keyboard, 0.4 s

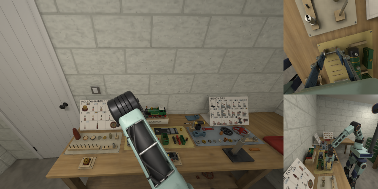R -103 718 509, 0 100 1, -4 -1 100, 49. Base. Camera 759, 0 48 88, 100 0 0

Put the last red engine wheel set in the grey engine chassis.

> d2 r6 s1 x11
